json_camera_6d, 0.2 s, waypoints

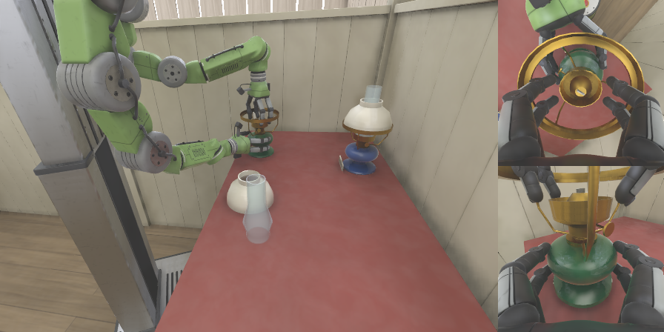R 36 -111 1035, 66 -24 71, 75 29 -59, 92, tips 18 -52 147, 18 56 147, -18 54 147, -18 -51 147. L 42 -195 1000, 5 87 49, -47 -42 78, 74, tips 19 45 147, 18 -45 146, -18 -45 146, -18 45 146. Base. Camera 1277, -5 -87 -49
{"right": {"position": [0.036, -0.111, 1.035], "rotation": [0.068, -0.925, -0.375, 0.750, 0.295, -0.592], "gripper": 0.092, "thumb": [0.018, -0.052, 0.147], "index": [0.018, 0.056, 0.147], "middle": [-0.018, 0.054, 0.147], "ring": [-0.018, -0.051, 0.147]}, "left": {"position": [0.042, -0.195, 1.000], "rotation": [-0.884, 0.266, -0.385, -0.465, -0.418, 0.780], "gripper": 0.074, "thumb": [0.019, 0.045, 0.147], "index": [0.018, -0.045, 0.146], "middle": [-0.018, -0.045, 0.146], "ring": [-0.018, 0.045, 0.146]}, "base": [0.000, 0.000, 0.000]}

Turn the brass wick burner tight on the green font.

{"right": {"position": [0.035, -0.111, 1.035], "rotation": [0.067, -0.925, -0.374, 0.751, 0.293, -0.591], "gripper": 0.077, "thumb": [0.018, -0.036, 0.147], "index": [0.019, 0.030, 0.147], "middle": [-0.017, 0.028, 0.146], "ring": [-0.017, -0.026, 0.145]}, "left": {"position": [0.043, -0.194, 1.000], "rotation": [-0.591, 0.420, -0.689, -0.806, -0.260, 0.532], "gripper": 0.075, "thumb": [0.019, 0.046, 0.147], "index": [0.018, -0.046, 0.146], "middle": [-0.018, -0.046, 0.146], "ring": [-0.018, 0.046, 0.146]}, "base": [0.000, 0.000, 0.000]}
